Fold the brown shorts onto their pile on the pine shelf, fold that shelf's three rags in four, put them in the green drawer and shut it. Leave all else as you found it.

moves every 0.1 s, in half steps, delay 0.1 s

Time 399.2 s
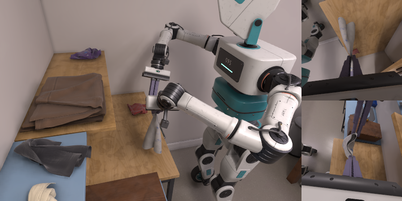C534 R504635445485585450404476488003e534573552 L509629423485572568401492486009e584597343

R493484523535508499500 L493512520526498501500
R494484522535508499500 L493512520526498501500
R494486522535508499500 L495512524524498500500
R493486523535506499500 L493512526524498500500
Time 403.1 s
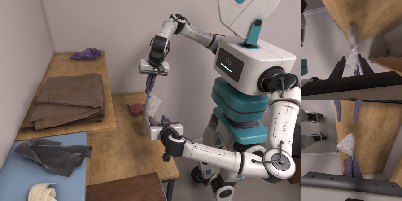C534 R501626458484597519402486489003e534556516 L511641426481531593402500481050e596618343

hold
hold
hold
hold
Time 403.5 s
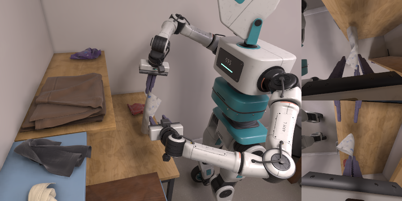C534 R501626458484597519402486489003e534556516 L511641426481531593402500481050e596618343

hold
hold
hold
hold
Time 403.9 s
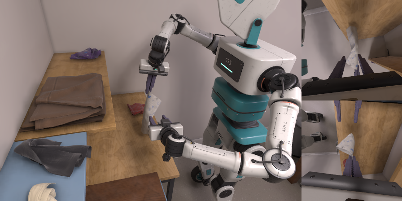C534 R501626458484597519402486489003e534556516 L511641426481531593402500481050e596618343

hold
hold
hold
hold
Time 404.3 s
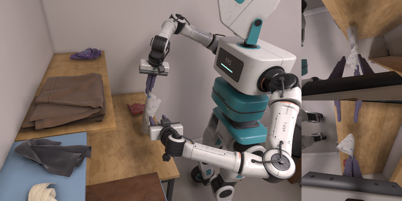C534 R501626458484597519402486489003e534556516 L511641426481531593402500481050e596618343

hold
hold
hold
hold
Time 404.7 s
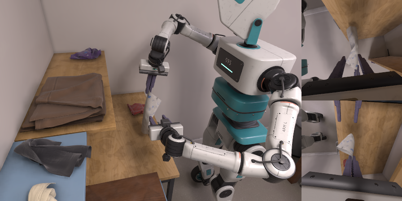C534 R501626458484597519402486489003e534556516 L511641426481531593402500481050e596618343

hold
R502500501500512500500 L504494501496496502500
R503500503500526500500 L509488502493490505500
R503500503500530500500 L508484499493488508500
R504500501500530500500 L507486501492490509500
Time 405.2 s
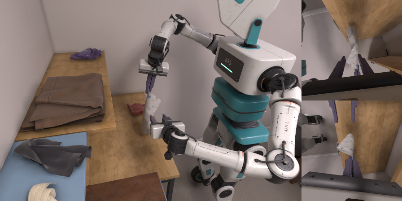C534 R501626459487597521401486502003e534556515 L512639427476533591403497476050e600616340

R502500501500530500500 L504486501492490509500
R502500501500530500500 L506486502493490508500
R503500503500530500500 L504488501492490506500
R504500501500530500500e504496490 L502488501492490506500
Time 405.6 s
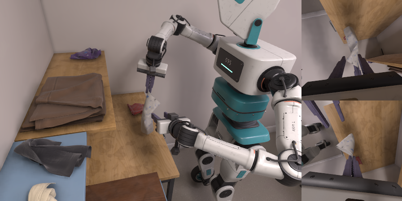C534 R501626459492597524404486524003e535557512 L514636427467537587406489469050e605612336

R504500501500530500500 L502490501493490508500
R502498501500530500500 L502492501492488509500
R502500501500530500500 L500490503491488508500
R502500501499530502500 L500490503492490506500
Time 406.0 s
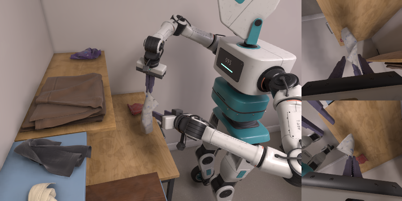C534 R502626459498597525412486546003e535557510 L514634427457540581410481462050e608608334

R503500500500530500500 L499494504493490508500
R503500500500530500500 L499494504493490508500
R503502500500530500500 L497494503492490506500
R504500501500530500500 L497494503491490508500
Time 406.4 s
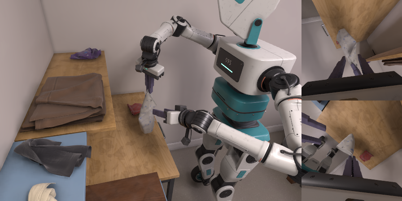C534 R503626459503597524425486565003e535557509 L514633428449542575414474456050e609605333

R504500501500530500500 L496496505491490508500e498480496
R503500500500530500500 L496496505493488508500
R502500501500530500500 L496496507493488508500
R503500500500530500500 L496498507493490508500
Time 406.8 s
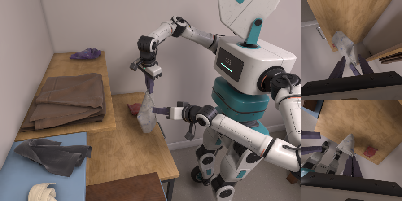C534 R503626459509597523442486581003e535558509 L513632429440543568420466451050e609602333

R503500500500530500500 L495498509492492506500
R503500500500530500500 L492500509493492505500
R503500500500530500500 L480498517497494503500
R501500498500528500500 L472498526
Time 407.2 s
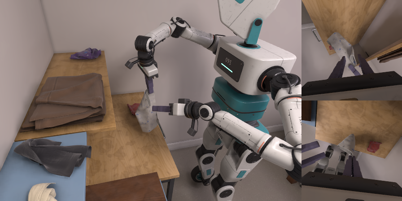C534 R504626459514597520463486592003e534559509 L511631431434543562425460448050e605605334

R500500500500518500500 L479500519
hold
hold
hold
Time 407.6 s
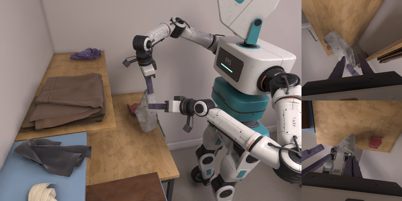C534 R504626459516597519473486595003e534559510 L508631435434543562425460448050e601607336

hold
hold
hold
hold
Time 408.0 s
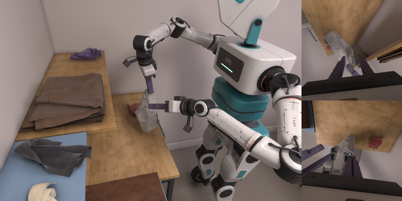C534 R504626459516597519473486595003e534559510 L508631434434543562425460447050e601607336

hold
hold
hold
hold
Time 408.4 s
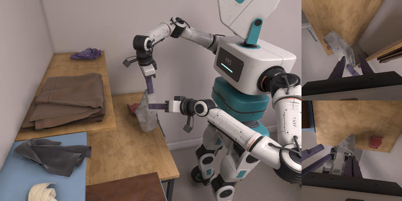C534 R504626459516597519473486595003e534559510 L508631434434543562425460447050e601607336

hold
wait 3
L500500503499500502500
L494502513496502505500e490524512
L488504526495504506497e477534520
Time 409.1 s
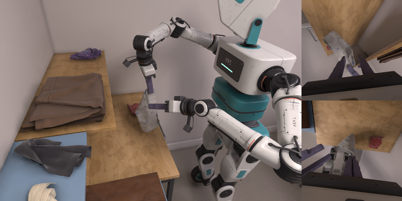C534 R504626459516597519473486595003e534559510 L508631435434543561425459448050e600609337

L482506530493506508500e473536525
L482506530492504506500e474538527
L482506527493502505500e475538529
L482508524496502505500e479538530
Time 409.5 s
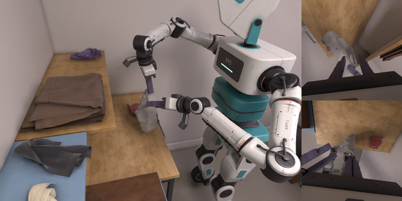C534 R504626459516597519473486595003e534559510 L504632441434543561425453453047e594617343

L480512523e482538530
L477514520e484540534
L477516520e485540535
L477516517e488536532
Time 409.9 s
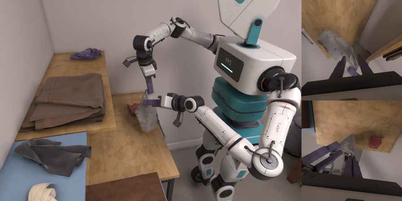C534 R504626459516597519473486595003e534559510 L499635446434543562426451454047e591626350

L486510509e493522520
Le499508507
hold
hold
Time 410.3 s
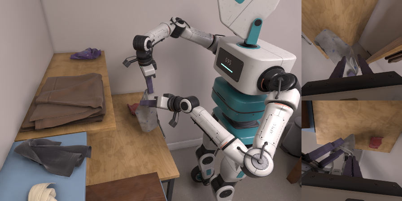C534 R504626459516597519473486595003e534559510 L497637448434543561426451454047e590628353

L500500500500500500491
hold
L498498499e502510507
hold
hold
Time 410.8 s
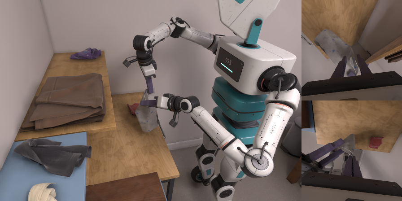C534 R504626459516597519473486595003e534559510 L497636448434543562426451454038e590630354

L500502500
L500502500500500500491
L500500500
hold
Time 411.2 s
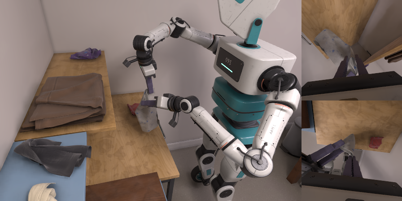C534 R504626459516597519473486595003e534559510 L497637448434543562426451454029e590630354

hold
L500500500500500500490
L498500499
hold
hold
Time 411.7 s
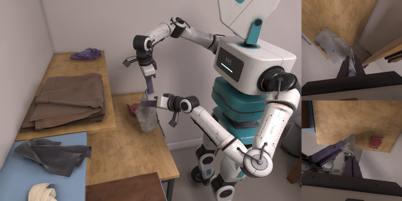C534 R504626459516597519473486595003e534559510 L497637448434543562426451454019e590630354

L500498500500500500490
hold
hold
hold
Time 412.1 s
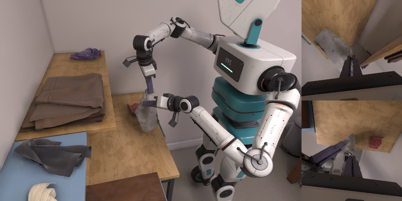C534 R504626459516597519473486595003e534559510 L497636448434543562426451454008e590630354

L500500500500500500495
hold
L498500499
hold
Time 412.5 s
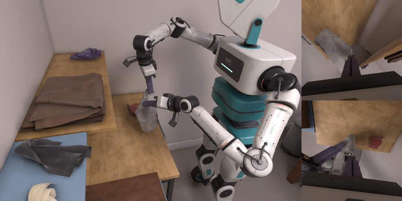C534 R504626459516597519473486595003e534559510 L497636448434543562426451454003e590630354

hold
L500500500
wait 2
R511504494496488502500 L514500493497500495500
R520506486492476503500 L527500484495502490500
R524506484490470505500 L533500481494502489500
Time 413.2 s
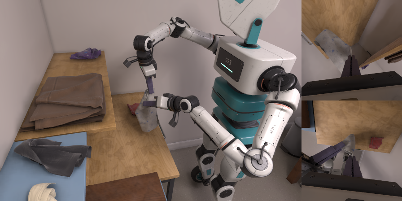C534 R506627458514597518467488593003e534558512 L498636447435545561424452455003e591628352

R524508484490470505500 L533500481494502489500
R524508484490472505500 L531502479494502489500
R523506483490472505500 L531502479494504489500
R523508483490472505500e502490515 L531500479494504489500
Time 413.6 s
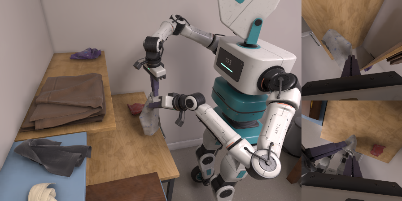C534 R511628455507599513447492584003e534556516 L506637442440553559420457458003e593624348

R524508484490470502500 L533500481492502488500
R524508484490470502500 L533502481492502488500
R524508484490472505500 L531502482494502489500
R524508484490472505500 L530500481494502489500
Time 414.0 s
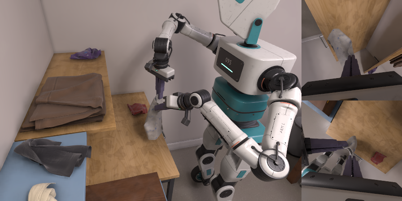C534 R516630451501600507429496571003e534555519 L513637438446561557416461462003e595620344

R524508484489472504500 L531500479494504489500
R524508484490472502500 L531502479494504489500e509476484
R523508483492470503500 L533502481494502489500
R524508484490470505500 L531500479492502488500
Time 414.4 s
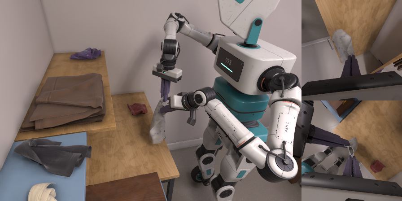C534 R522632447497600499416498554003e534556522 L520637433452568555412466466003e597616341

R524508484490472505500 L530500481492502488500
R524508484492472503500 L531502482494502489500
R522508484492472503500 L533502481494502489500
R523506486489472504500 L531500479494504489500
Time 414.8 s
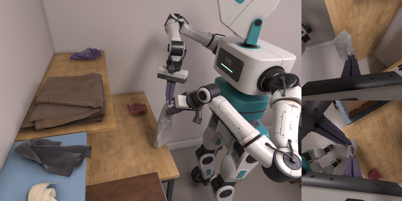C534 R527634444495600492406498534003e533557524 L527637429459575552409472468003e599612339

R524506484489470504500 L531500479494504489500
R524508484490470505500 L533502481494502489500
R523510483490472505500e499502507 L531502479492502488500
R524508484492472503500e498504506 L531502479492502488500
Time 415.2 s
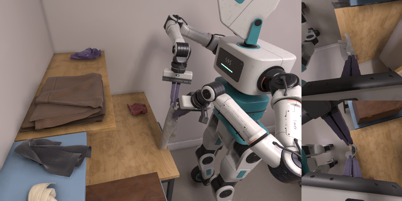C534 R532635440494598483401496512003e533559527 L534637424466581549407478471003e601609337

R523506486492472503500 L531500482494502489500
R524508484489472504500 L531500482494502489500
R526508483490470505500 L531502479494502489500
R524508484490470505500 L531502479494502489500
